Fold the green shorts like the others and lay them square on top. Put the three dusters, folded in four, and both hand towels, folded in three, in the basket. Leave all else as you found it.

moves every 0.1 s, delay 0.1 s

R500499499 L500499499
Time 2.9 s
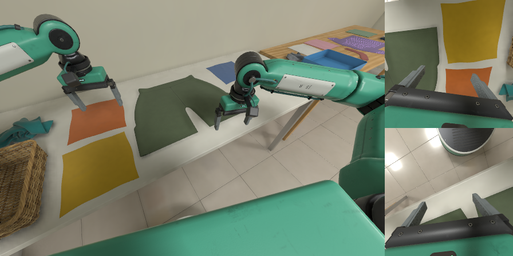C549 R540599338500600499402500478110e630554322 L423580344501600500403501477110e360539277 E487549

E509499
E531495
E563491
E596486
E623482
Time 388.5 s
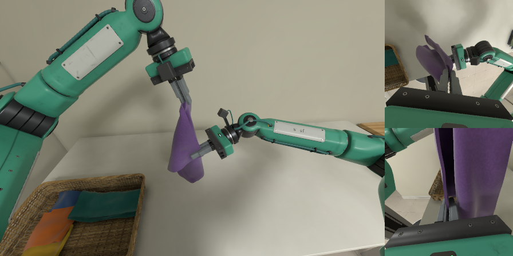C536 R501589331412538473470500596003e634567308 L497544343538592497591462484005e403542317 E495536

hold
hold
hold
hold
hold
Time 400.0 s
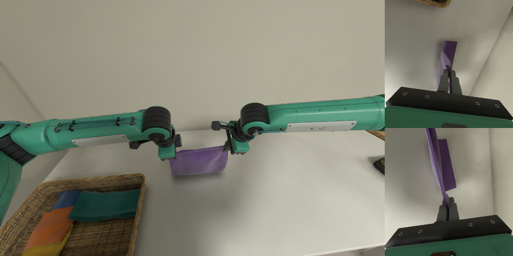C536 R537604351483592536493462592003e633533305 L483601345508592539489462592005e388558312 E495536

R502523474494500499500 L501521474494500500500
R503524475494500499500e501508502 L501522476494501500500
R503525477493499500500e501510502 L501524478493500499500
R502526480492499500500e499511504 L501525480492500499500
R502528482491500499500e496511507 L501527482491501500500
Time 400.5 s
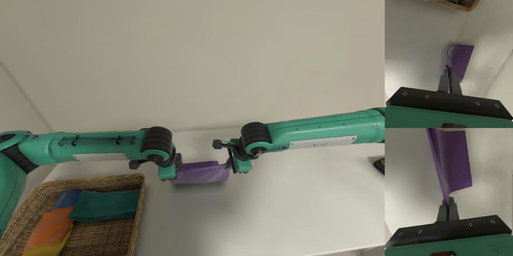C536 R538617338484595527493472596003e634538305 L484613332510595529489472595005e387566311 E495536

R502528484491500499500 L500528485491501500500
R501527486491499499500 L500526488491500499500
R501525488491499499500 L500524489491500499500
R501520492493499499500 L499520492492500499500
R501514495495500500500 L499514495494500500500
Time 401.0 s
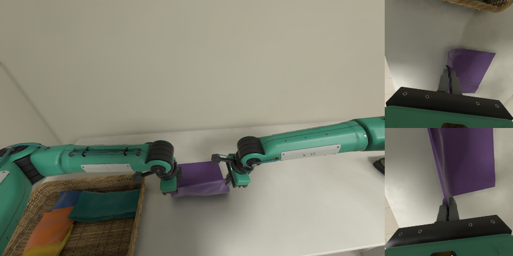C536 R538632331485598511491488599003e632545309 L485628325511598514489488599005e387575310 E495536

R500507496497500500500 L499507497
hold
hold
hold
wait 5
R500502501496499500500 L499503500496500499500
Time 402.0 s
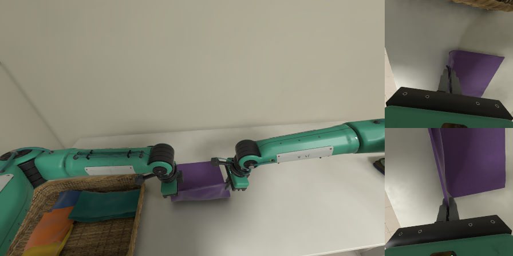C536 R538636330486599506491492599003e631547310 L485632325511599509489493599005e387578310 E495536

R499506502491499499500 L498508502491500499500
R499510504487498499500e487503511 L497512506487500499500
R499513507485498498500 L496514508485500499500
R499513508484498498500 L497515508484500499500
R499512509484498499500 L498515509484500499500e507509502
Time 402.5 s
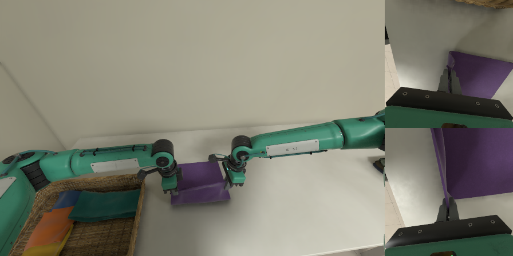C536 R538640332488599489489510599003e627548314 L484637327513599491489510599005e388581309 E495536

R499511511484499499500 L498515510484501498500
R499511512483499499500 L498514512483501498500
R499513512483499499500 L498516513483501499500
R499515513484499499500 L498517513484501499500
R499515511486499499500 L498516511486501499500
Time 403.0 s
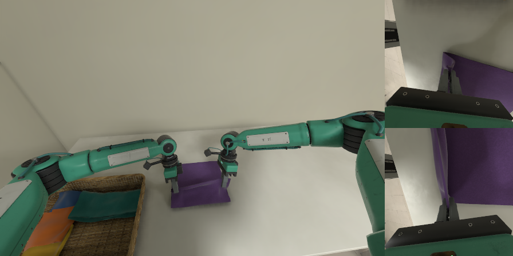C536 R537648338491591459487540591003e617557322 L484646333516591461491540591005e394588311 E495536

R499514509488499499500 L498514509488501499500
R499511506491499499500 L498511506491501499500
R499508503494500500500 L498508503494501499500
R500503501497500500500 L499504501
hold
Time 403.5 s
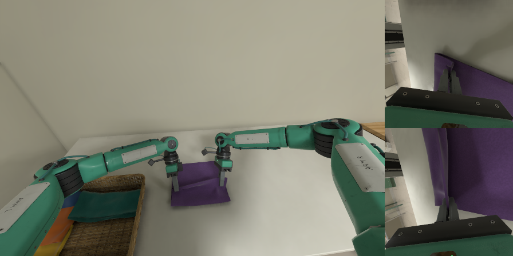C536 R537655343493581442486557581003e608566327 L483653338518581444494558581005e402594312 E495536

hold
hold
R500498502506500501514 L499499501506500501512
R500496505513501501519 L499498504512500502518
R499495507516502501500e510485495 L499496507515499502500e491488500
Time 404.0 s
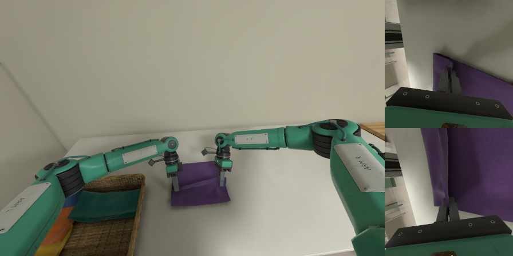C536 R537655343492583444486555583014e608565326 L483654339517583447494555583014e401594312 E495536

R499497509516501502500e507487496 L499497510516499501500e491488500
R498500513515501502500 L498499514516500501500
R498500517515501501503 L498500517516499501500
R498499518515501501500 L499500517514499501500
R498497517513501501504 L498498516512499501506
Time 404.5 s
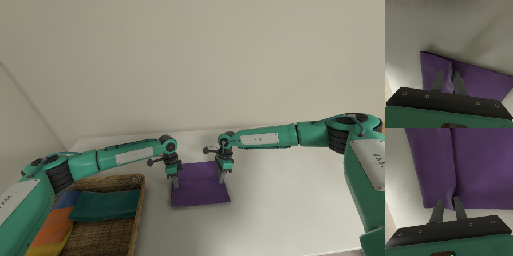C536 R536655351489595471487528595025e613559324 L482653346515595474491528596023e396588312 E495536

R499496516510501501500 L498496516510500501500
R499496516507501500505 L498495517508500501505
R498494516505500500500 L498494517505500501500
R498492514504500500500 L498493515503500501500
R499494508 L499495508
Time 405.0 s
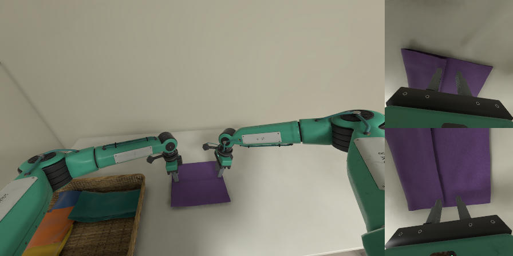C536 R535653360488598487488511599034e613556324 L481651355513599490490512599034e396585313 E495536

L499498502501500500500
hold
L500499499
hold
hold
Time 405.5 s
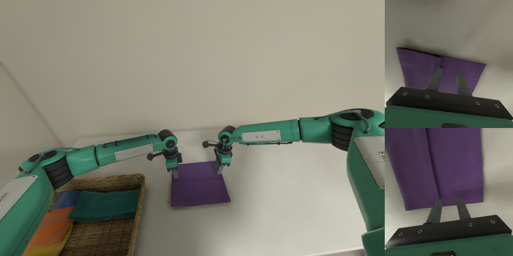C536 R535652363488599489488509599034e613556324 L481650358512599491490510599034e397585313 E495536

hold
L500499499
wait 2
R499495506501500500506 L499495507501500501506
R498491514502500499513 L498492516502499501513e508492506
R498492521502500499500 L497493523503499501500
R497498524502500499503 L497498527503500501503
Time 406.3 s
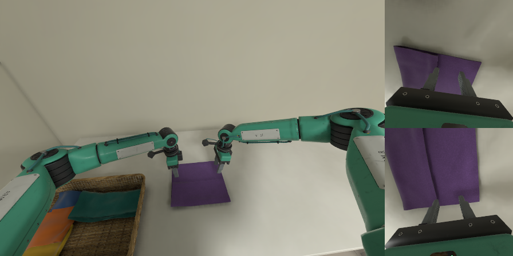C536 R535650366488599491488508599047e612555325 L481649362511599493489509599047e398583314 E495536

R497504524502500499500e484504508 L498503526
R498508521502500499500 L497507523501500500500
R498508515 L498509518
R498508510 L499508512
R499505505 L499505505501500500500
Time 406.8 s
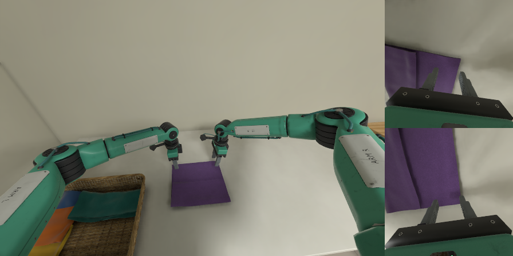C536 R534652378490599493488506599050e605557328 L480651375511599495489506599050e405583317 E495536

R500501501501500499503 L499501501501500500503
R500498499
hold
hold
hold
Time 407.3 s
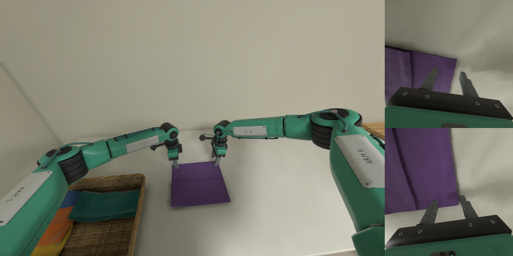C536 R534654379491599494488505599053e604558329 L479653377511599496489505599053e406584317 E495536

hold
R500502499 L500502497
R500505499 L500505496
R499508500 L499508496
R499510500 L499509497
R499510499 L499509498
R500508499 L500508498
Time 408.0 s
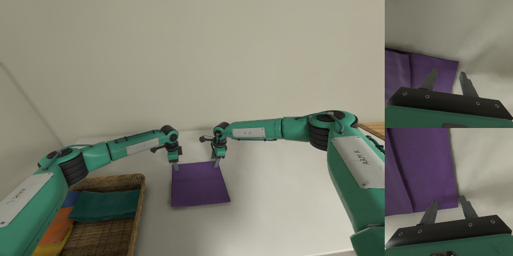C536 R534658380491599494488505599053e603560329 L479656375511599496489506599053e406586316 E495536

R500506499 L500506499
R500504499 L500504499
hold
hold
hold
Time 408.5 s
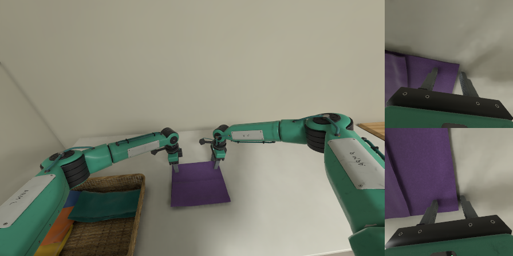C536 R534661380491599494488505599053e602562329 L479659375511599496489505599052e406588316 E495536

R500501499
R500501498500500500489 L500501499500500500490
R500501496 L500501497
R500501495500500500486 L500501494500500500481
R500501494 L500501494
R500501494500501500490 L500501494500500500490e498499499
R501501493 L500501493e498499499
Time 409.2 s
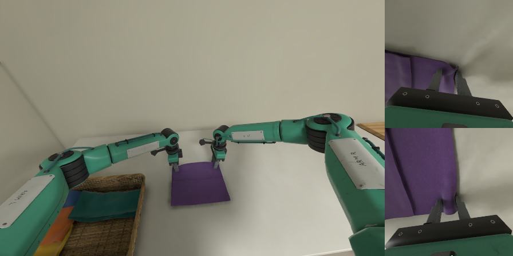C536 R534661378491599494488505599033e603562329 L479659374510599496489506599032e405588316 E495536

R501502493501500500490 L500502493501500500490e498501499
R500501493 L500502492
R500502493500500500493 L500502493500500500494
R501502494500500500493 L499502494499500500494
R501502495500500500495 L499502495
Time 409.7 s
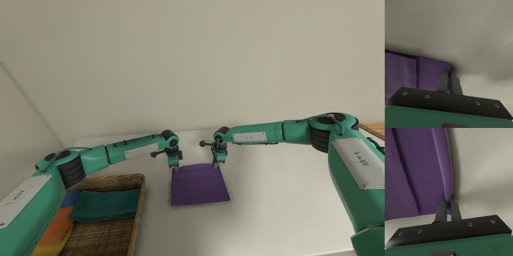C536 R534661375491599494489505599009e605561329 L480659371511599496489505599007e404587316 E495536

R501502495500500500495
L500502497
R500502498
hold
L499502498
hold
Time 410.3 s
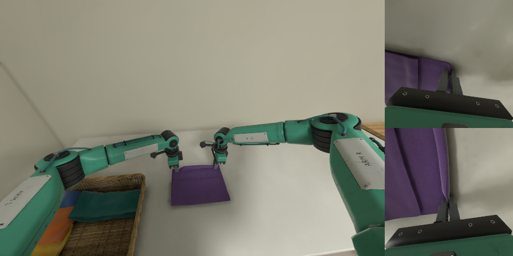C536 R534661374490599495489504599005e605561328 L480659370511599496489505599007e403587315 E495536

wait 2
R500495498500500501500 L500495497501500500500
R501487496501500502500 L500488496502500500500
R501478493504500502500e510486495 L500480494504500500500
R500474489507500501500e511480494 L500474490506500500500
R501474486509501501500 L500474486508499501500
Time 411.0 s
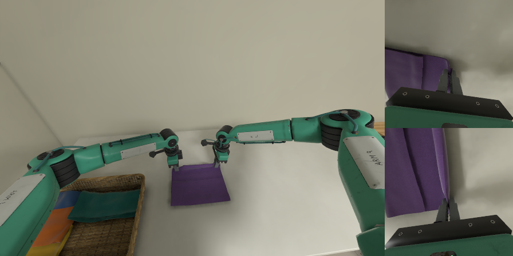C536 R534654372488599499489500599005e609558326 L480653368510599501489500599007e400585314 E495536

R501478482510501501500 L501478482510499501500
R502483479510500501500 L502483478511500501500
R502486476511501501500 L502486476511500501500
R503490474512501501500 L502491473511500501500
R503494472512501501500 L502494472512500501500
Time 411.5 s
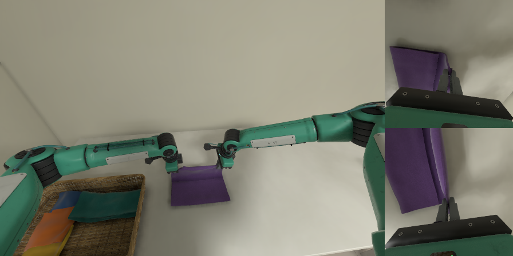C536 R535645362486597519490480597005e619549320 L481644358508597521488480597006e392580312 E495536

R503500472512501501500 L502499472512499500500
R502504473512501501500 L502504472511499500500e495506496
R502509474511500501500e508514495 L502509474511500501500e499507498
R502512476510500501500e507520496 L502511476510500501500
R501514480509501501500e508528496 L502514479508500501500
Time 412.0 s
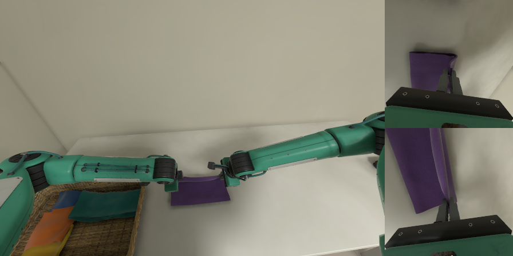C536 R537646347484591540492459591005e626551315 L482645343506591542487459590006e388582309 E495536

R501515484507501501500e507532495 L501515483507500501500e502510499
R501513489505500500500e505524496 L501513488505500500500e502513497
R501509493503500500500 L500509492503499500500
R500505495502500500500 L499505495
L499501498
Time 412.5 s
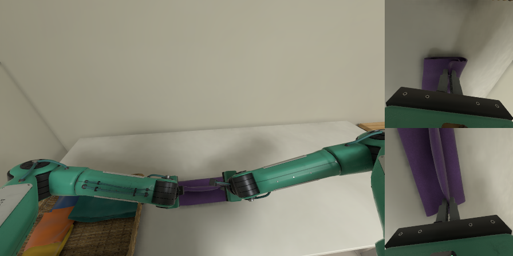C536 R537653341484586548493450587005e629564313 L483652337505586551487450586006e389589308 E495536

hold
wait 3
R500499500 L499500500
hold
hold
hold
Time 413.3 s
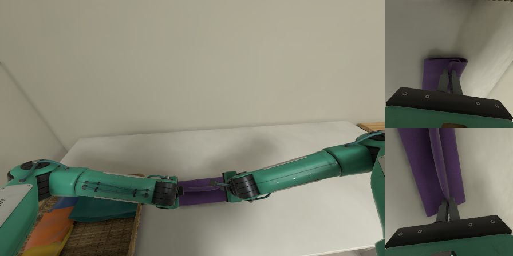C536 R537654341484586549493450586005e630565313 L483652337505586550487450586006e389589308 E495536

R500498497494500499512 L499497496494500500510
R500496494488499499517 L499496494488501499516
R500496491486499499500 L500496492486501499500
R501498488486499498500 L501497489486501499500
R501499486487499498500e495487504 L502498486487501499500
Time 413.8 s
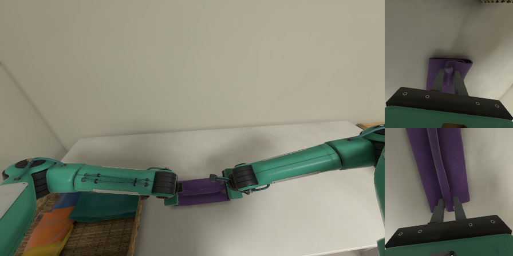C536 R538653338485593533491465593022e629560313 L483651334507594535487466593022e388587308 E495536

R501500485488499499500e496489503 L501500484488500499500
R500500484489500499500 L501501484490500499500
R501499484491500499500 L500500485492501499500
R501497485493499499500 L500498485493501499500
R501497486494499499500 L501497486494500500500
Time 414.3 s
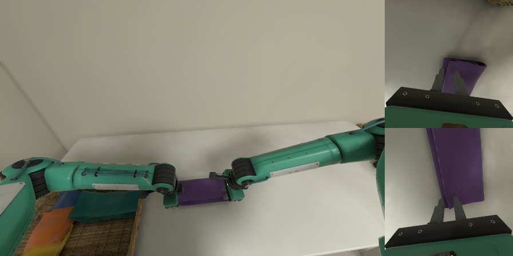C536 R539652330487598513490485598022e628556314 L484651326509598516488485598022e388586308 E495536

R500498491 L501497491
L500498496499500500500
hold
hold
R498488502497500500508 L501489503497500500508
R495478506493500500518 L502479508493500499517
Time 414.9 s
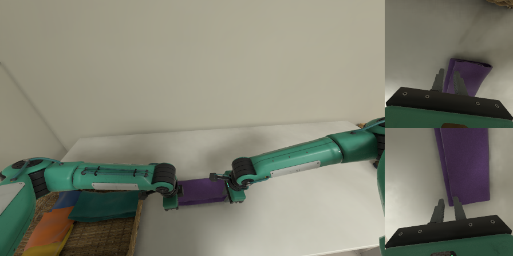C536 R539652327487599509489489599022e628555314 L484650323509599511488490599022e388586308 E495536

R493479512492500499500 L502480514492501499500e504486506
R492486517491499499508 L502487519492501499508
R492493523491499499500e483494512 L502493525492500499500
R493499528493500499507 L501499529492500499507
R494502531495500499500 L500502532494500499500
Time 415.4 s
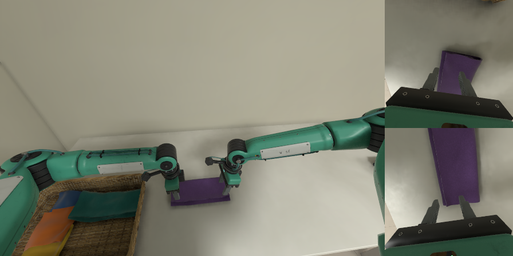C536 R536644336489599494488505599048e623549317 L485642332511599497489505599047e390581311 E495536

R495503531496499499503 L500504531496500499503
R496503526497499499500 L500504525
R497503519499500499500 L500503518500500499500
R498501509 L499501510500500499500
R499500502
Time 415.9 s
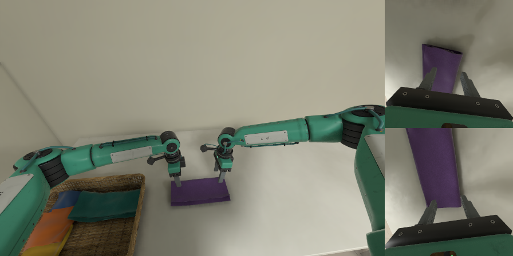C536 R533646351491599486488512598058e615552322 L485644347513599489489512599057e395582313 E495536

hold
hold
R500503498 L500504498
R501508497 L500509496
R501512496 L500512495e501504499
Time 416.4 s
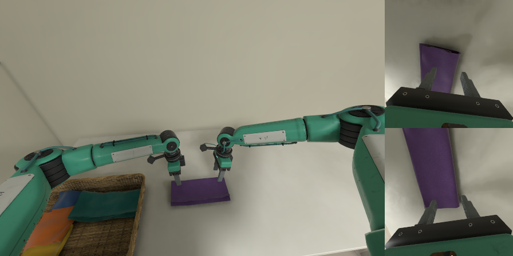C536 R533647352491599487488512599058e615553323 L485645348513599489489512599057e396583313 E495536

R501515496 L499514495
R500516497 L499515496
R500516497 L500516496
R500514498 L500515497
R500513498 L499513498
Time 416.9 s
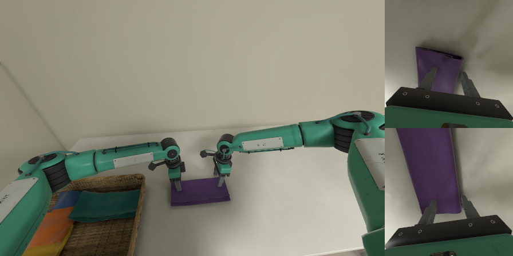C536 R533656350491599487488512599058e614557324 L485654346513599489489512599057e396587312 E495536

R500510499 L500509499
R500506499e494503503 L500506499
R500503499 L500503499
hold
hold
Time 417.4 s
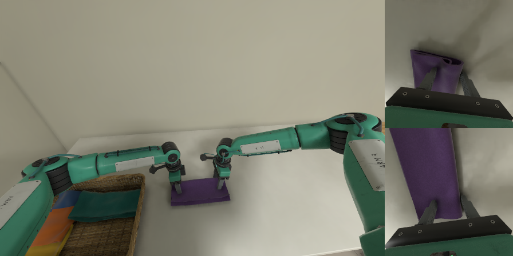C536 R534660350491599487488512599058e613559325 L485658346513599489489512599057e396589312 E495536

hold
R500501499500500500490 L500501499500500500491
R500501497 L500501497
R501501495501500500490 L500501495501500500482
R501501493 L500501493
R501501493500500500490 L500501492500500500490
R501502494500500500490 L500501494500500500490
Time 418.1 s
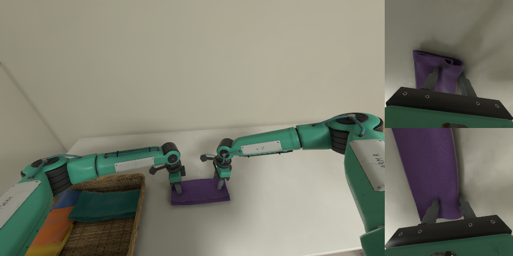C536 R534660349491599487488512599048e614559324 L486658345513599489490512599040e396589311 E495536

R500502494500500500490 L500501494500500500490
R500501493500500500490 L500501494500500500490
R501501493501500500490 L500501494500500500490
R501502493501500500490 L500501493500500500490
R501502493500500499490 L499501494500500500490
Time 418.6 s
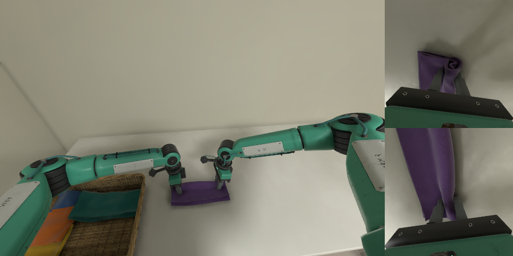C536 R534659346490599487488512599025e615559324 L486658342513598489490513599027e395590311 E495536

R501502494500500499490 L499501494500500500490
R500503494500500500492 L499502495500499500491
R500503496500500500494 L499503496500499501491
R501503497500500500494 L499503498500500501494e501498501
R501503497499500500494 L499502498500501500494
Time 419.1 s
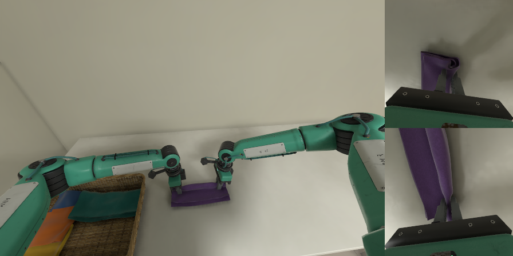C536 R534659344491599488488511599011e615558323 L486658340513598489489512599012e395590311 E495536

L499502498500500500495
L498503498500500500495
L498503498500500500495
R500501497 L499501498500500501500
R500492497500500499500 L499492497
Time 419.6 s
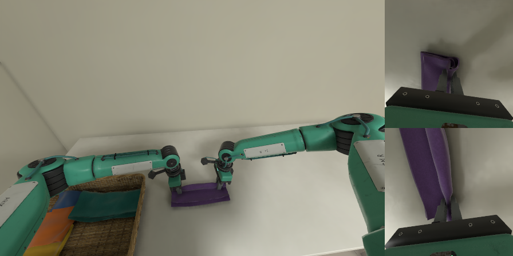C536 R534659344490599487488512599011e615558323 L486658340514598489489512599009e394589311 E495536

R500480497 L498480497501501501500
R500467495501501500500 L498468496501501500500
R499460493e507479494 L498461494501501500500
R498460492501501500500e506477494 L497460492
R496461492 L495462492
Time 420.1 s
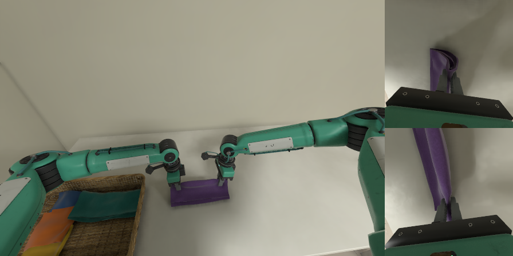C536 R534647342490599488489511599011e618552321 L486646338513599491490511599008e392583311 E495536

R492462489500500499500 L491462490
R487462486 L486462487e485480495
R481463483 L480463483e480479491
R476465481500500499500 L476465481e476481487
R474472480 L474472481
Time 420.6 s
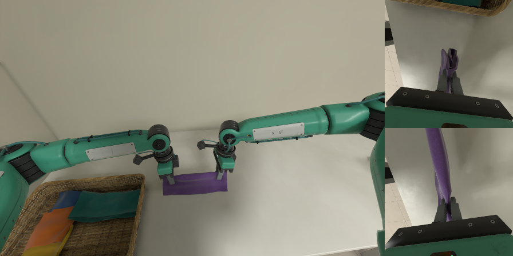C536 R528626336491599489490510599011e618540319 L480625332513599491491510599008e384573309 E495536

R473479480500500499500 L473479481
R473486480500500499500e475487510 L472486481
R471490480500500499500e471488511 L471491481
R469493480e468492512 L469493480
R467494479500500499500e466492512 L467493479500500499500
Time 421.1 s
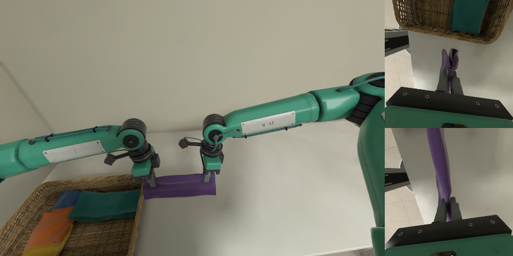C536 R513615326493599489490510599011e605532324 L465614322513599491491510599008e370567298 E495536

R465494479 L465494479
R464495479500500499500 L464495479500501499500
R463496479 L463495479
R463496478 L462496479499500499500
R463497478500500500500 L463497479
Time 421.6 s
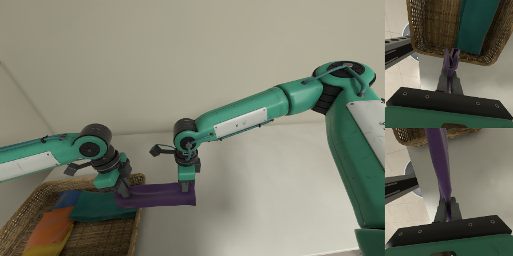C536 R494612315495599489490510599011e584528330 L445611311515599492491510599008e354565277 E495536

R463498479500500499500e454495503 L464497479500500499500
R465499479 L465498480
R465500479 L465499480
R466501480500500500500 L466500480500500500500
R466502481500500499500 L466501481
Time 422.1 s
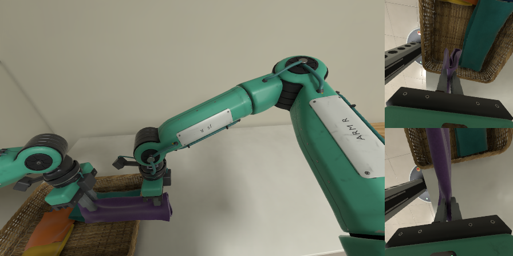C536 R473612303496599489490510599011e561526331 L425611300517598491491510599008e343564249 E495536

R466504481 L466503481500500500500
R466505480 L466505481
R466506480501500500500 L466506481500500500500
R466507481501500499500 L467506481
R468507483 L469506482500500500500
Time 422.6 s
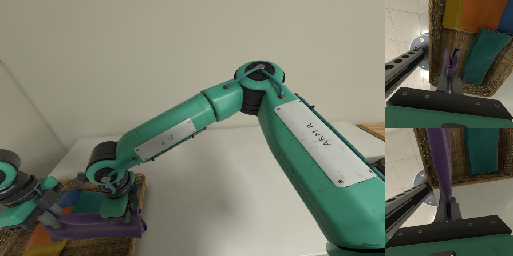C536 R454614293498599489490510599011e538528328 L406613289518598491491510599008e341560220 E495536

R472507485500500500500 L472506485e505496466
R479506489e474505490 L479505488e504499474
R486504492500501500500 L486503491
R493501496 L493501495
R499500498500500500500
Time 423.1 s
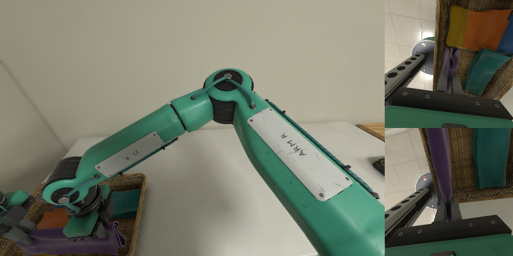C536 R440618286500599490490510599011e523531323 L392617282518598491491510599008e344558203 E495536

hold
hold
hold
hold
L502498499
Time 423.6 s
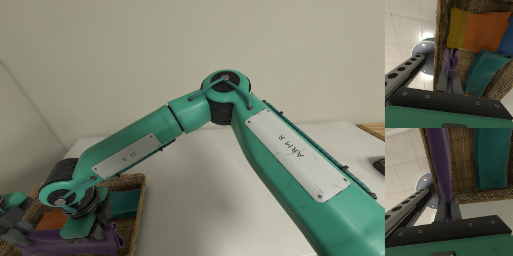C536 R439618285500599489490510599011e522532323 L391617282518598491491510599008e344557202 E495536

R502499499 L503498499
hold
hold
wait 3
R502506499 L501505499
R502514499500500499500 L502513498
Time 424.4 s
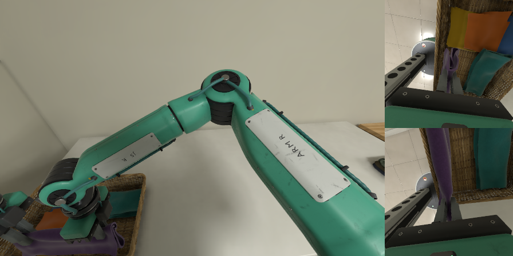C536 R440618285500599489490510599011e522532323 L392617282518598491491510599008e344557203 E495536

R501520499 L502519498
R501524499 L501522498
R501526498 L501524498
R501526498501500499500 L502525498
R501525498e494523502 L502525498
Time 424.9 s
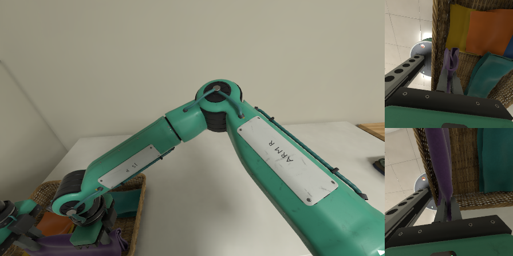C536 R440630285501599489490511599011e519538323 L392628281518598491491511599008e343557204 E495536

R501525500500501500500e500530506 L501524500500500499500
R501521509498501501500e504528507 L500521508499500499500
R500517518497500500500 L499517517497501500500
R499516521 L499516520
R499517519499500500500 L499516519
